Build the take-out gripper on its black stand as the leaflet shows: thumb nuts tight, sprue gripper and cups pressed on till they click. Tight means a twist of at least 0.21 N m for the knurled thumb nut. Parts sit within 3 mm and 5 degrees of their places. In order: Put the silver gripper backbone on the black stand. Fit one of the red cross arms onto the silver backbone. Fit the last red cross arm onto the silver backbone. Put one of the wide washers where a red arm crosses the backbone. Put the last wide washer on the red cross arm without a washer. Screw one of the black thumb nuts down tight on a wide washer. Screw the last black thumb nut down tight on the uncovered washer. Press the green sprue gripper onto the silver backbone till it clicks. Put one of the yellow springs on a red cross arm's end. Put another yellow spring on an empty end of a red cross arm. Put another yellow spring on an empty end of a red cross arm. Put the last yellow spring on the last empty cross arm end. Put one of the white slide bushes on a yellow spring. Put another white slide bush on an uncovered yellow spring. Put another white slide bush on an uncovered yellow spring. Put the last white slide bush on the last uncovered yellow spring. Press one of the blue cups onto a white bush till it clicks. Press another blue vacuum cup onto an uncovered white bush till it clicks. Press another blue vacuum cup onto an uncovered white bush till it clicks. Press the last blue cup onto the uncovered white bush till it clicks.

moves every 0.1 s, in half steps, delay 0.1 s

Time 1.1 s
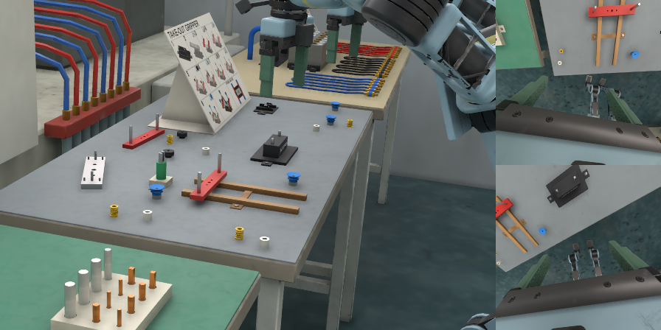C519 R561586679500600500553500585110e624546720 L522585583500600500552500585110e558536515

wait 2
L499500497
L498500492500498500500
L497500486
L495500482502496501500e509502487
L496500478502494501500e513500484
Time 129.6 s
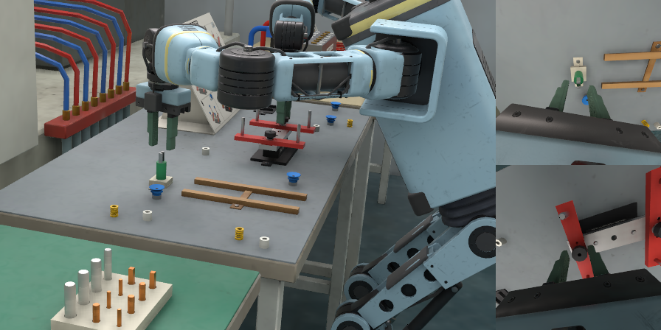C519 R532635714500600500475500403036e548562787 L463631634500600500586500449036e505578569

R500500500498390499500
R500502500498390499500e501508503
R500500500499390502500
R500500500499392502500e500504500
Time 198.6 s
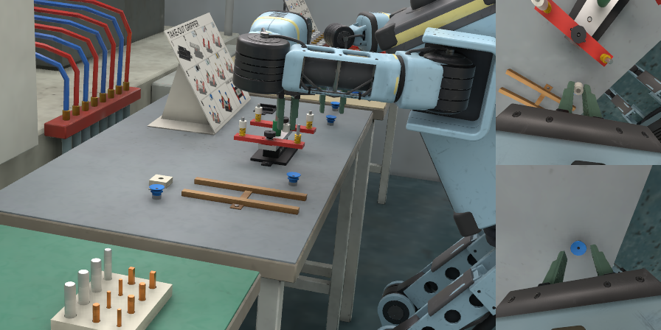C519 R571643775500600500600500508046e646579789 L531624662500600500599500516017e512574585

R500500500 L508494560e506494559
L502494533e505492532
L501498513e502496511
L501502503e501502506
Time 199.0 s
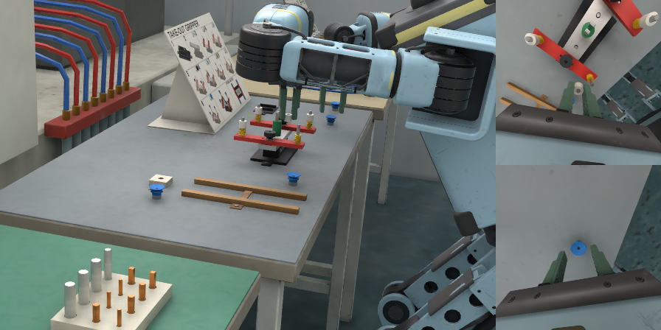C519 R571644775500600500600500508046e646579789 L532622673501600500599500516017e513571598

Le501500503
hold
hold
hold
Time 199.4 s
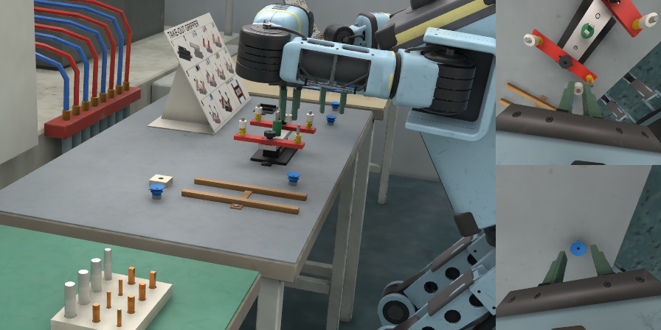C519 R571644775500600500600500508046e646579789 L532623673501600500599499516017e513572599

hold
L515502503
L529502507499500502500
L533502508
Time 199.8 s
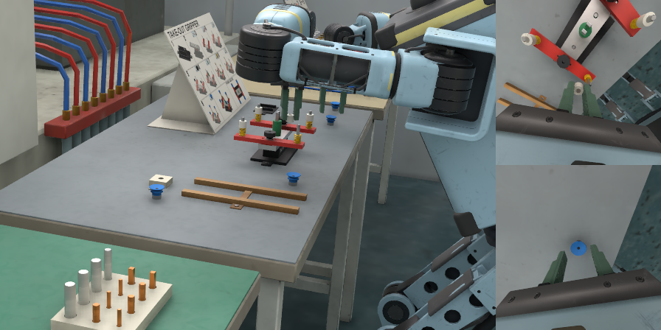C519 R571644775500600500600500508046e646579789 L534623674500600500599500516017e513572599

L527504506
L514506504
L503508502
L499508502
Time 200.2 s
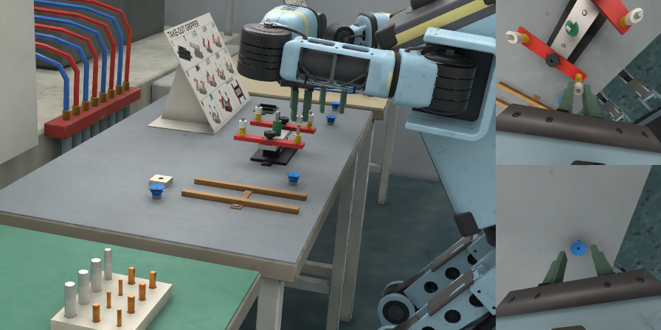C519 R571644775500600500600500508046e646579789 L539624675500600500599500516017e513572603

L501510503
L501510503
L500510500
L500508500
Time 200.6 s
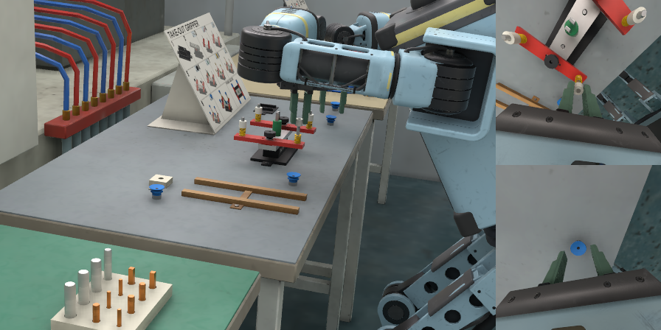C519 R571644775500600500600500508046e646579789 L539625675500600499599500516017e513573603

L500504500
hold
hold
R500514500 L500512500
R502528501 L500522500
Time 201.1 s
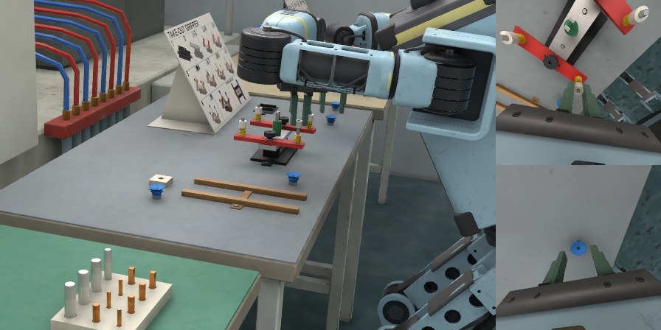C519 R571644775500600500600500508046e646579789 L539626675500600500599500516017e513574603

R502530501 L500522500
R500524500 L500516500
R500516500 L500510500
R500508500
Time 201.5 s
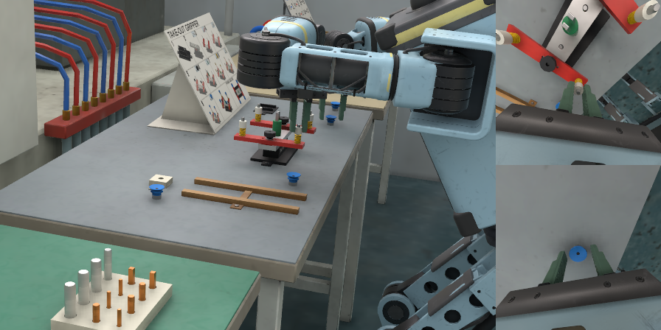C519 R571649775500600500600500508046e645580790 L539630675500600500599500516017e513576603

hold
hold
R500500500500500500472 L500500500500500500512
hold
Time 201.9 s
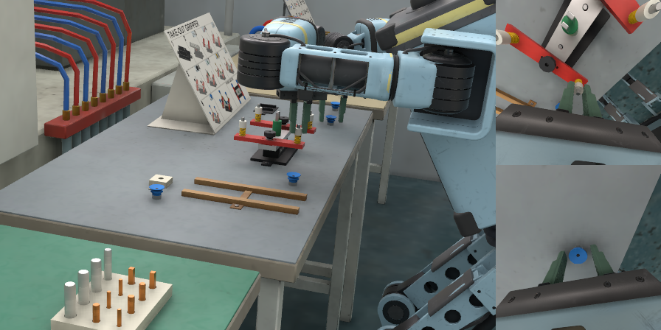C519 R571650775500600500600500508046e645580790 L539631675500600500599500516017e513576603

hold
hold
R499486497 L497504486
R496462492 L496510463
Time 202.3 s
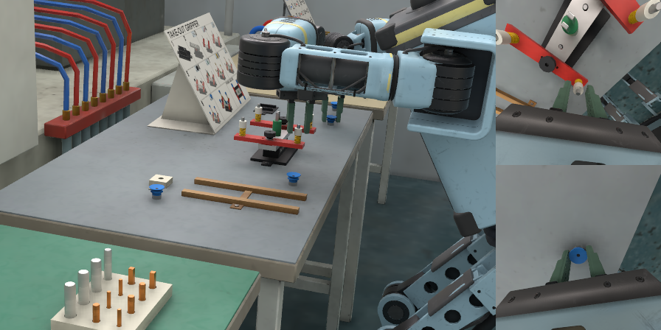C519 R571650775500600500600500508030e645580790 L539631675500600500599500516029e513576603

R489446469 L493520435500500500517
R478446435 L491532412
R469452410 L491540405501500498500
R466458400e423478507 L491542410e503518406
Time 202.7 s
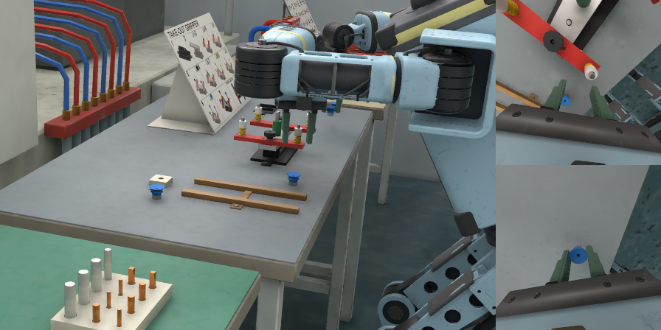C519 R568640768499600500600501508030e642579790 L537635663499600500599501516046e512579590

R466462400 L491536427
R466462400498500499500 L495524446
R468464400 L498514470
R467464398 L499506487
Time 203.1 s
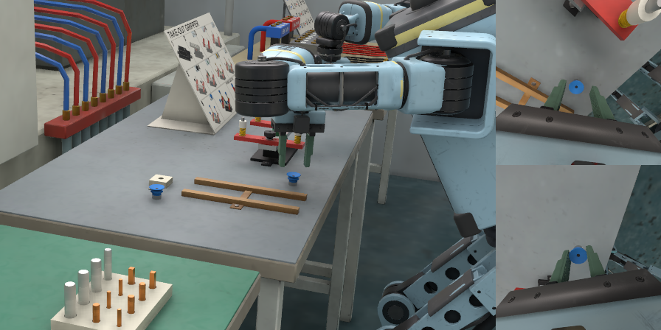C519 R561632746500600501600500508030e623573791 L535643646500600500599500516046e513583573

R466464400e396460472
R468464404
R471470413
R476482431
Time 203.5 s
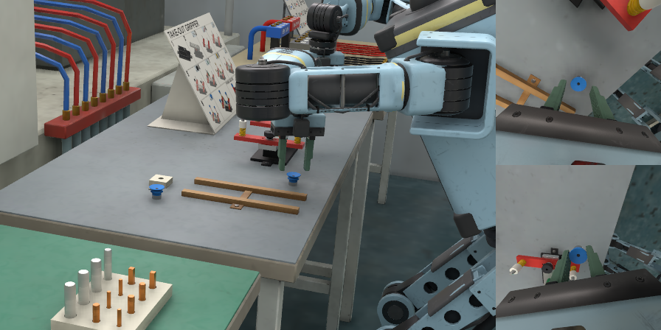C519 R553624725500600500600500508030e601566785 L535644645500600500599500516046e513583571

R484494456
R493500478
R497500493500500500500
hold
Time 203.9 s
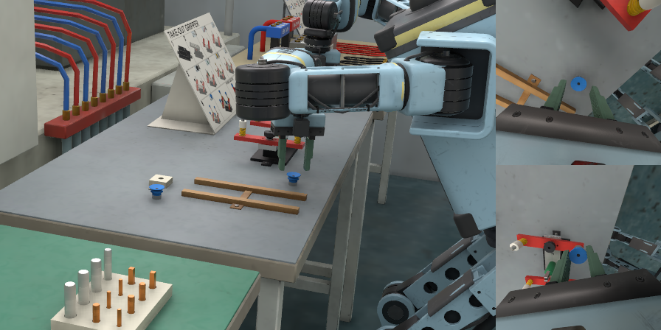C519 R550621714500600500600500508030e590563780 L535643645500600500599500516046e513583571

hold
hold
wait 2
R497500486
R495502475
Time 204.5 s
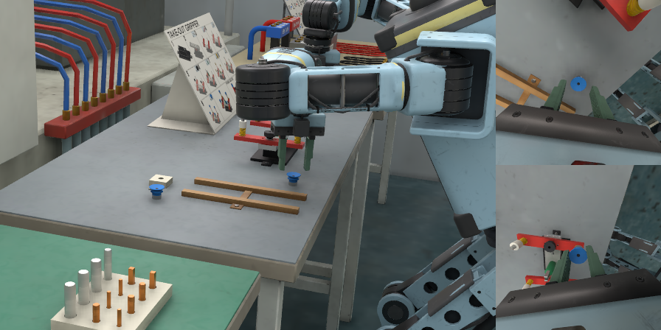C519 R549621713500600500600500508030e589563779 L535643645500600500599500516046e513583571

R494504472
R496506478
R498506489
R499508497
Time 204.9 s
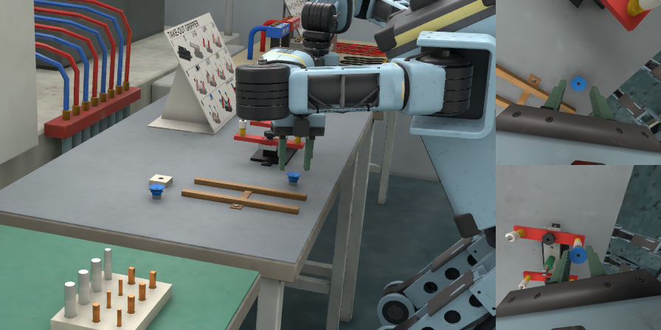C519 R548622709500600500600500508030e585563776 L535643645500600500599500516046e513583571

R499508502
R499510504
R501508503
R502506501
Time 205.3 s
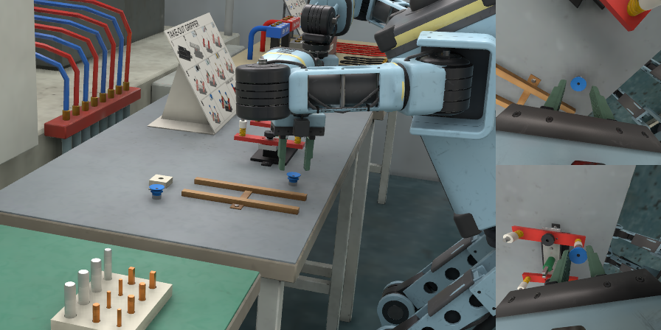C519 R548624709500600500600500508030e585564776 L535643645500600500599500516046e513583571

hold
hold
R500500500
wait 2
R500506500
R500512500
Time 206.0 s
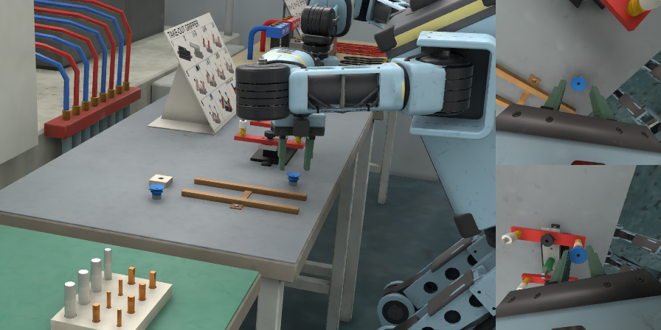C519 R548625709500600500600500508030e584564776 L535643645500600500599500516046e513583571

R498516499
R496518499
R494518501
R493518500
